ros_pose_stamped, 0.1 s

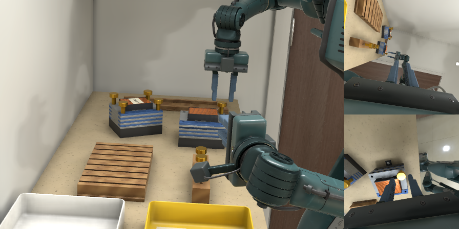R 291 -305 117, 2 1 -100, -99 13 -1, 34. L 410 212 219, 9 -100 1, 1 1 100, 17. Base. Camera 646 1118 553, -15 -94 -32, -99 14 5
right_pose: {position: {x: 0.2907, y: -0.3045, z: 0.1175}, orientation: {x: -0.658, y: 0.753, z: 0.000, w: 0.010}}
right_gripper: {position: 0.0336}
left_pose: {position: {x: 0.4102, y: 0.2120, z: 0.2194}, orientation: {x: 0.704, y: 0.037, z: 0.029, w: 0.709}}
left_gripper: {position: 0.0169}
base: {forward: 0.0000, left: 0.0000, turn_left: 0.000}

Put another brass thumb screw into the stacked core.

right_pose: {position: {x: 0.2976, y: -0.2877, z: 0.1271}, orientation: {x: -0.809, y: 0.587, z: 0.002, w: 0.010}}
left_pose: {position: {x: 0.4103, y: 0.2121, z: 0.2193}, orientation: {x: 0.704, y: 0.037, z: 0.029, w: 0.709}}
base: {forward: 0.0001, left: 0.0000, turn_left: 0.000}
